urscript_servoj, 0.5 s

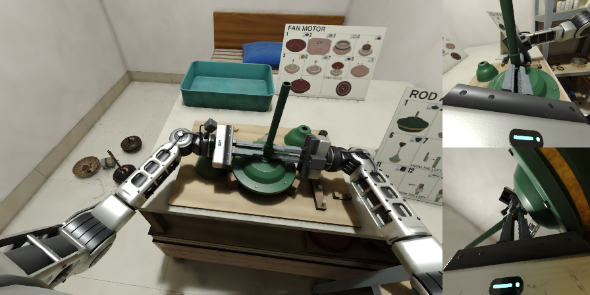R joints 23 25 -21 73 -58 80 23, 453 -89 130, -2 100 3, -43 2 -90, 10. L joints 22 14 -28 84 -77 61 -101, 452 -42 132, 7 -99 -7, -93 -4 -36, 9. Torso joints 462. Base. Head 8 49. Camera 117 11 512, 65 10 -75, 15 -99 0
servoj([0.3952, 0.4325, -0.3631, 1.2724, -1.0091, 1.4021, 0.4077]) # right
rq_move(232) # right
servoj([0.3802, 0.2403, -0.4961, 1.4587, -1.3401, 1.0625, -1.7610]) # left
rq_move(234) # left
set_torso([0.462])
set_base([0.000, 0.000, 0.0000])
set_head([0.1458, 0.8510])

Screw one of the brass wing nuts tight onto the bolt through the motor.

servoj([0.4105, 0.4611, -0.4134, 1.2714, -0.9695, 1.3763, 0.8921]) # right
rq_move(255) # right
servoj([0.3629, 0.1964, -0.4400, 1.4504, -1.3968, 1.1128, -2.7529]) # left
rq_move(255) # left
set_base([0.000, 0.000, -0.0002])
set_head([0.1437, 0.8504])
